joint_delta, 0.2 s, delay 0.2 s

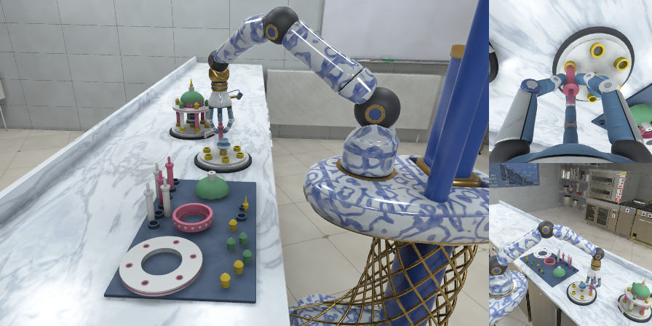R joints 23 50 -27 74 22 62 -150, 498 -355 103, -3 0 -100, -14 99 0, 16, tips 0 -15 147, 14 8 147, -15 9 147. Torso joints 580. Base. Camera 389 849 509, 1 -91 -41, -100 -2 2

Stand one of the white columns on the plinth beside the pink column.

R500500500500500500500518t500490500i507504500m492504500
